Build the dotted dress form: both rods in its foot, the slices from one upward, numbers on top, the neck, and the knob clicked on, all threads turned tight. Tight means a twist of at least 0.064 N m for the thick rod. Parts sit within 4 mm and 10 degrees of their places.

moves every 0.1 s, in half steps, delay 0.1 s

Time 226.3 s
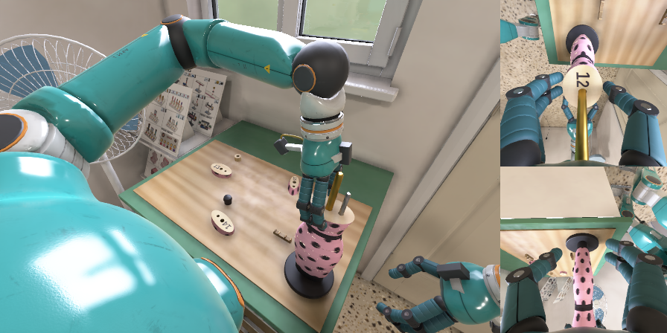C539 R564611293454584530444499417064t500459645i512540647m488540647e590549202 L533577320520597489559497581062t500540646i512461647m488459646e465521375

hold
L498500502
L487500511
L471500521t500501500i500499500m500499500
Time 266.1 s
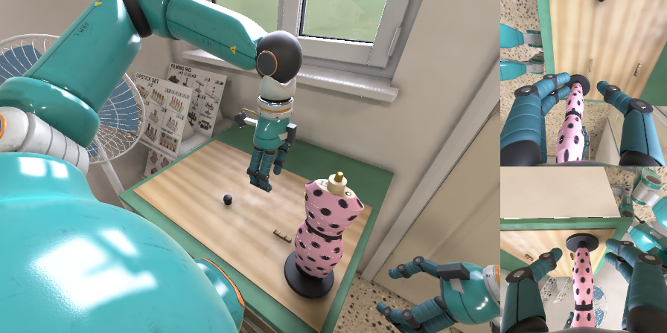C539 R564611293454583530444499417064t500459645i512540647m488540647e590549202 L507582345501600501557499582039t500529645i512472647m488472647e440510379

L447584563
L447584565
L447582563
L447582563
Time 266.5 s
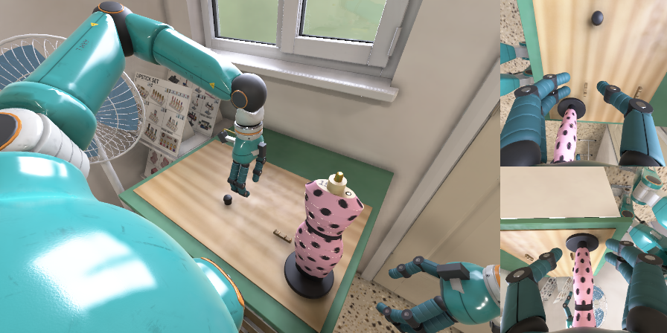C539 R564611293454583530444499417064t500459645i512540647m488540647e590549202 L497599358500600501557499582039t500529645i512472647m488472647e430517382

L447582563500500500500e454528504
L449580561
L455572554
L466552538
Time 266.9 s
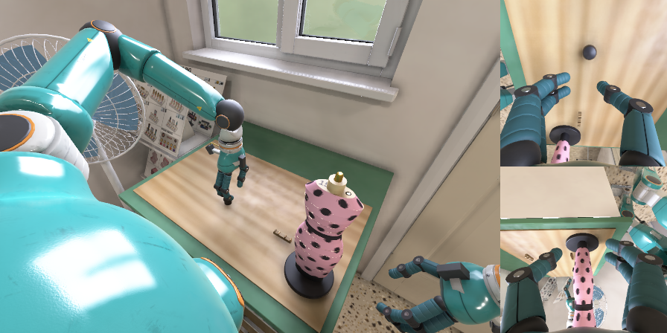C539 R564611293454583530444499417064t500459645i512540647m488540647e590549202 L484619373500600501557499582039t500529645i512472647m488472647e418526384

L477532525
L491514512
L498504504
hold
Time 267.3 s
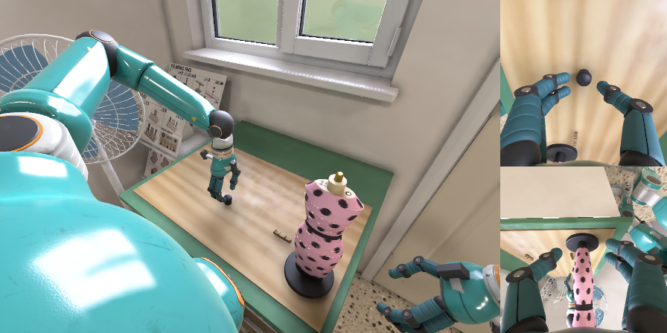C539 R564611293454584530444499417064t500459645i512540647m488540647e590549202 L479625377500600501557499582039t500529645i512472647m488472647e416528384

hold
L500506500
L502512500
L502520500500502500500
L500526500t500496500i500504500m500504500
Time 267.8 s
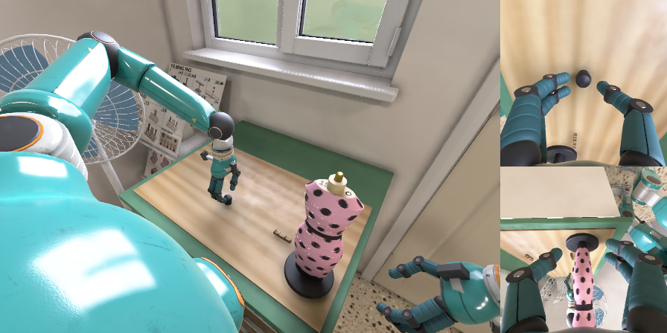C539 R564611293454584530444499417064t500459645i512540647m488540647e590549202 L480626378500600501557499582039t500529645i512472647m488472647e417528384

L498524500t500497499i500503499m500503499
L500516500t500498500i500503500m500503500
Lt500498500i500502500m500502500
Lt500495499i500504499m500504499
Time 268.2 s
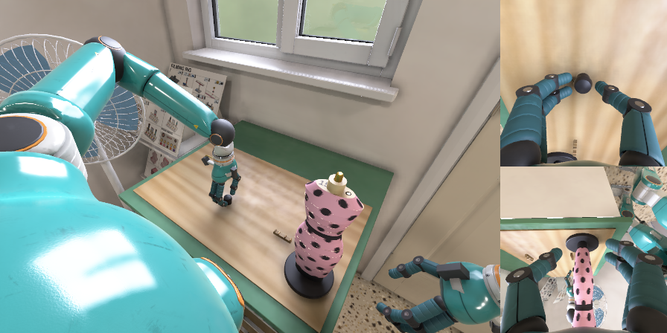C539 R564611293454584530444499417064t500459645i512540647m488540647e590549202 L480631378500600501558499581033t500526645i512475646m488475646e419531385

L500500500t500499500i500501500m500501500
Lt500497499i500504499m500504499
Lt500497501i500504501m500504501
hold
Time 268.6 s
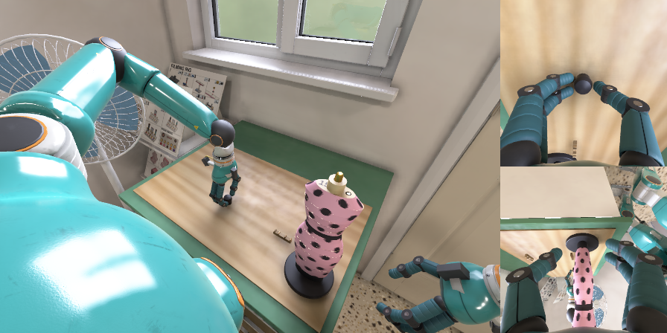C539 R564611293454584530444499417064t500459645i512540647m488540647e590549202 L480631378500600501558499581028t500523645i512478646m488478646e419531385

Lt500497501i500504501m500504501
Lt500502500i500502500m500500499
Lt500497499i500503499m500503499
Lt500493498i500505498m500505498
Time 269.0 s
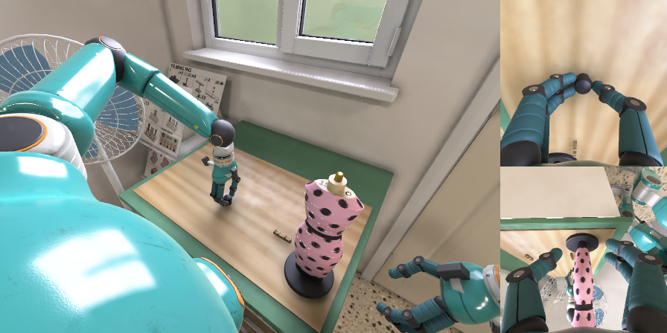C539 R564611293454584530444499417064t500459645i512540647m488540647e590549202 L480631378500600501558499581024t500522646i512481647m488480647e419531385

Lt500490497i500506497m500507498
hold
Li500507498m500507498
hold
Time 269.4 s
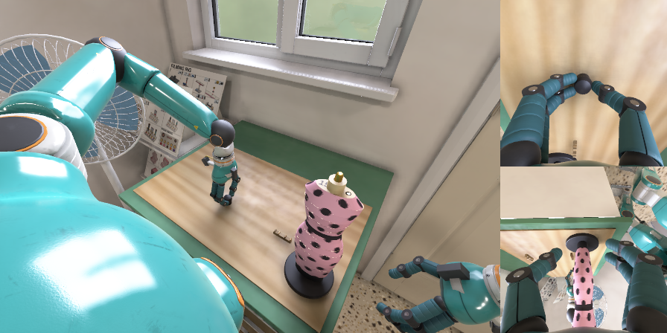C539 R564611293454584530444499417064t500459645i512540647m488540647e590549202 L480631378500600501558499581021t500520645i512482646m488481646e419531385

hold
L502486498i500506498
L508468492
L519442479
L530420466e510464495
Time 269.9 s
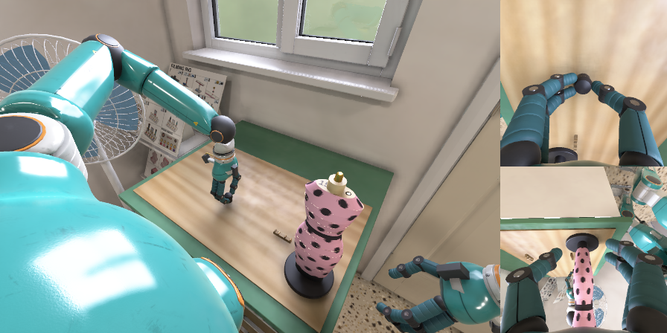C539 R564611293454584530444499417064t500459645i512540647m488540647e590549202 L481626376500600501558499581021t500520645i512482646m488482646e418530384

L542406456e520458493
Re500506500 L547404450e530458492
L549406445e540458492
L549406445
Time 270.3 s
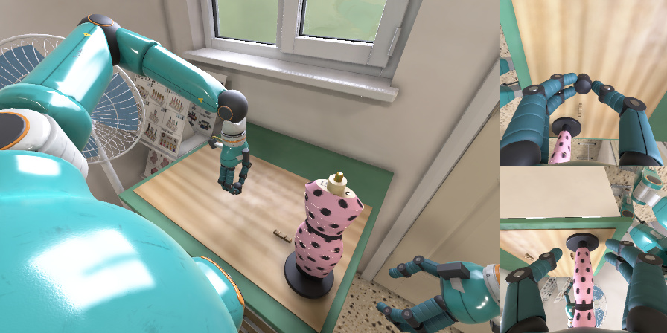C539 R564611293454583530444499417064t500459645i512540647m488540647e590549202 L490606366500600501558499581020t500520645i512483646m488482646e422521383

L551400445
L549404445
L549404447
L551402445e551450475
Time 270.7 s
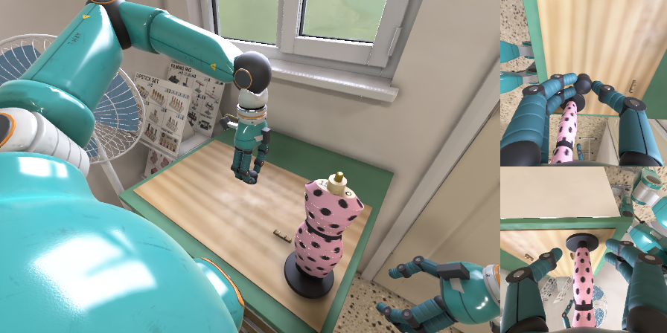C539 R564611293454584530444499417064t500459645i512540647m488540647e590550202 L501584354501600501558499581020t500520645i512483646m488482646e432512381

L551402445e553446469
L551402445
L549406445
L549408445
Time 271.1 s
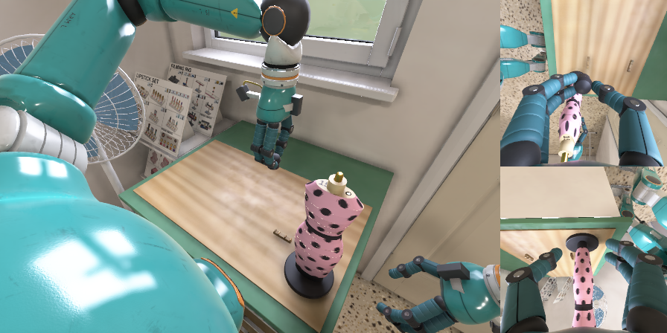C539 R564611293454584530444499417064t500459645i512540647m488540647e590550202 L513560340501600501558499581020t500520645i512483646m488482646e446499372

L553418441
L557438439
L563466433
L564490429e573484446
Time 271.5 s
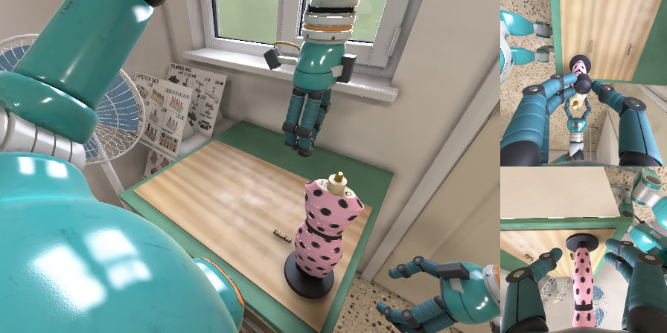C539 R564611293454584530444499417064t500459645i512540647m488540647e590550202 L526546326500600500558500581020t500520645i512483646m488482646e461493362

L551502445
L532502464
L515502485
hold
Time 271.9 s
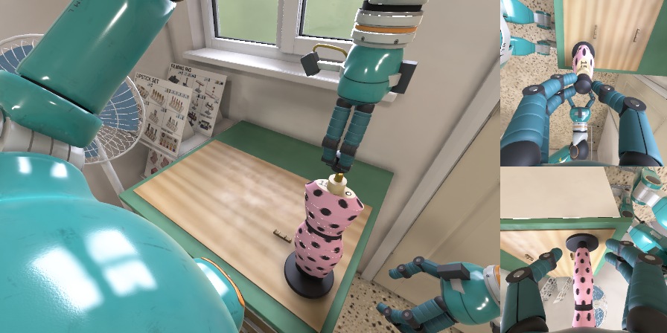C539 R564611293454584530444499417064t500459645i512540647m488540647e590549202 L534547318500600501558499581020t500520645i512483646m488482646e470492355

hold
hold
L500502500t500488496i500508498m500509498
L500506500t500487495m500510497
L500508500i500509497
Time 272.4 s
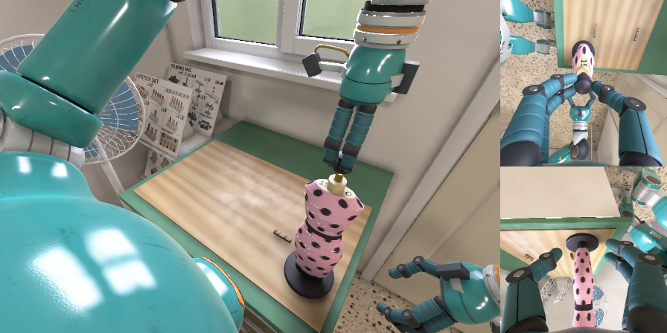C539 R564611293454583530444499417064t500459645i512540647m488540647e590549202 L534547318501600500558499581020t500520645i512483646m488482647e470492355

L500510500t500487495i500510497m500511496
L500512500
L500512500
L500510500
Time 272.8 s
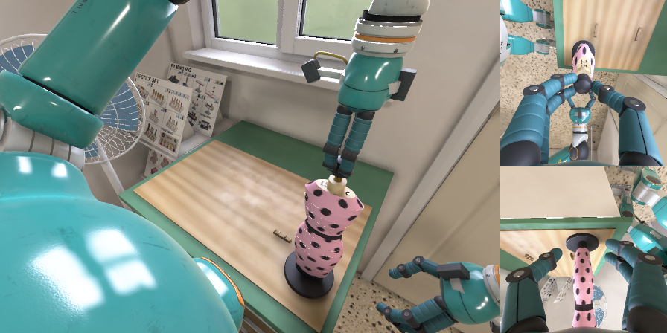C539 R564611293454584530444499417064t500459645i512540647m488540647e590549202 L534549318501600500558499581019t500519645i512483647m488482647e470493356

L500510500
L500512500
L500512500
L500510500
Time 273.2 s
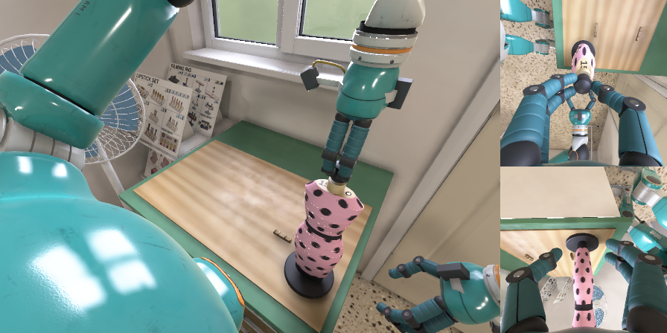C539 R564611293454584530444499417064t500459645i512540647m488540647e590549202 L534551318501600500558499581019t500519645i512483647m488482647e470493356

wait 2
L500506500
L500502500
L500498500
L500496500
L500496500
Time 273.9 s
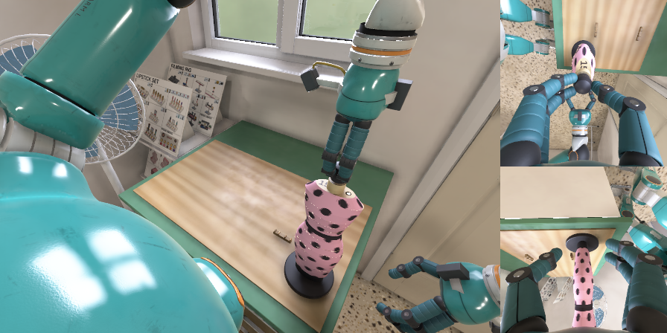C539 R564611293454583530444499417064t500459645i512540647m488540647e590550202 L534551318500600500558500581019t500519645i512483647m488482646e471494356

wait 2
Lt500494498i500505499m500505499
Lt500501500i500499500m500499500
Lt500502500i500498500m500498500
Lt500503500i500497500m500497500
Lt500503500i500496500m500496500
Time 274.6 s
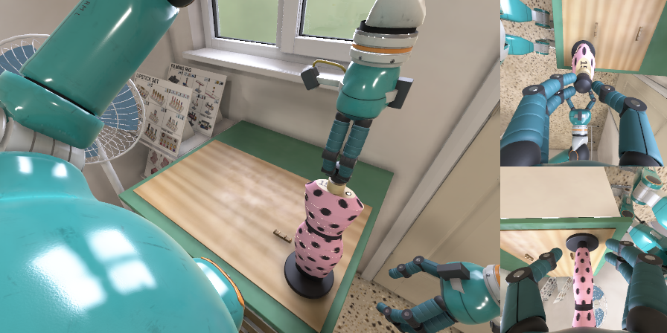C539 R564611293454584530444499417064t500459645i512540647m488540647e590549202 L534551318501600500558499581023t500521645i512481647m488481647e471493356

Lt500508500i500491500m500492500
Lt500508500i500490500m500491500
hold
Lt500503500
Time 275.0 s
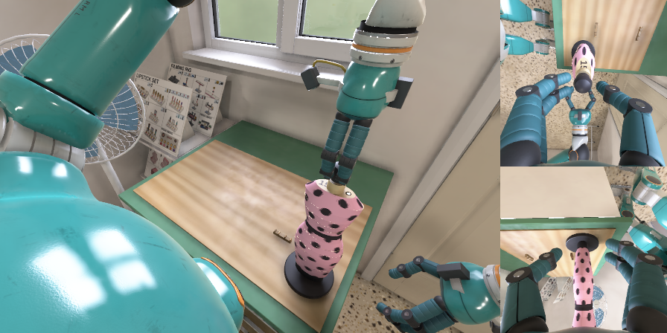C539 R564611293454584530444499417064t500459645i512540647m488540647e590549202 L534551318501600500558499581039t500529645i512472647m488472647e471493356

hold
L498494502
L494484504
L481474513
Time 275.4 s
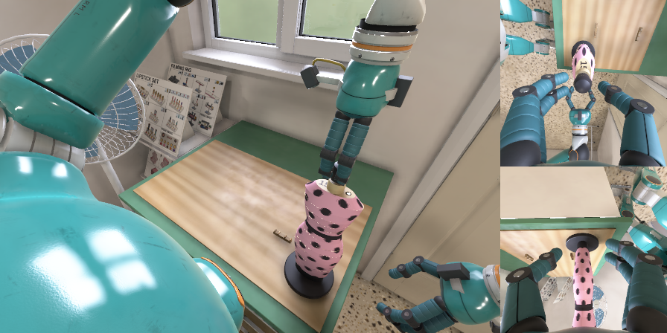C539 R564611293454583530444499417064t500459645i512540647m488540647e590549202 L534550318500600500558499581043t500530645i512470647m488470647e470493356

L459472530
L436478547
L417490562
L409498567e400506547
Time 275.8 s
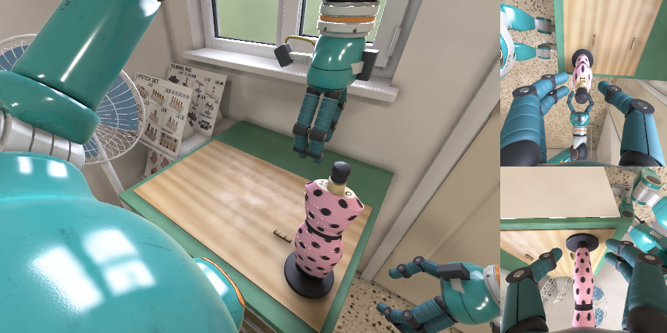C539 R564611293454583530444499417064t500459645i512540647m488540647e590549201 L523545326501600500558499581043t500530645i512470647m488470647e461492361

L411500567e400510539
L429500552e421512528
L452500534e447510517
L475500519
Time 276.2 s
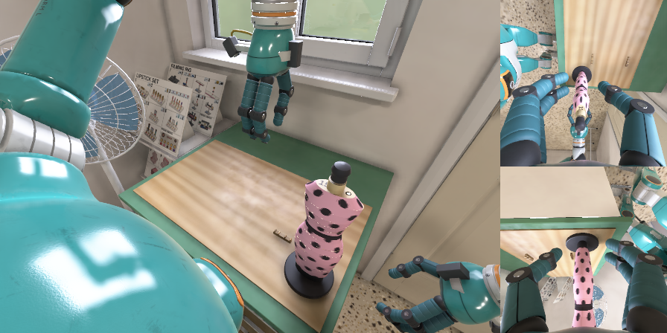C539 R564611293454584530444499417064t500459645i512540647m488540647e590549201 L505545339501600500558499581043t500530645i512470647m488470647e438494371

hold
hold
L500500500
hold
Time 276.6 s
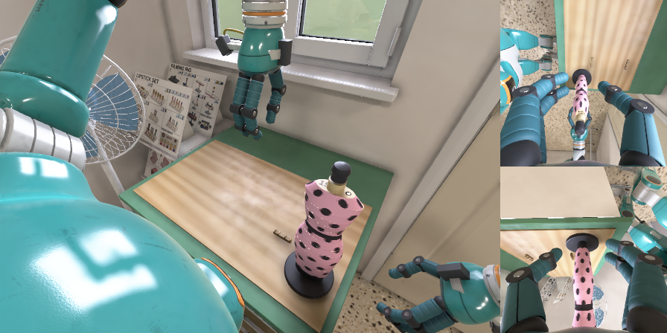C539 R564611293454583530444499417064t500459645i512540647m488540647e590550201 L504545340501600500558499581043t500530645i512470647m488470647e436495371

hold
hold
hold
hold
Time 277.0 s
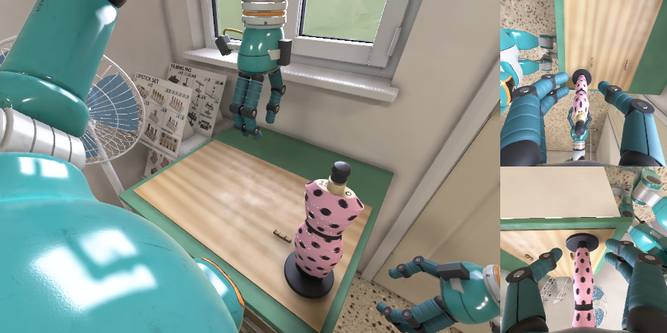C539 R564611293454584530444499417064t500459645i512540647m488540647e590550202 L504545340501600500558499581043t500530645i512470647m488470647e436495371

hold
hold
hold
hold
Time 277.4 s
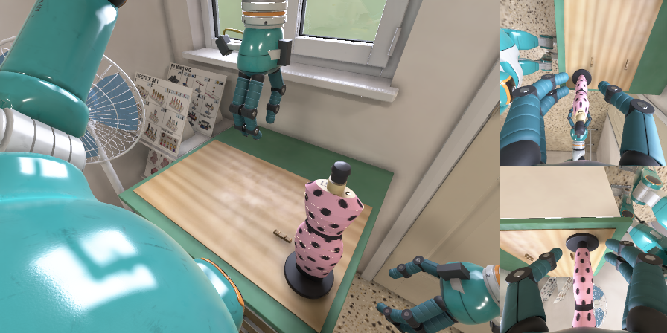C539 R564611293454584530444499417064t500459645i512540647m488540647e590550202 L504545340501600500558499581043t500530645i512470647m488470647e436495371

done
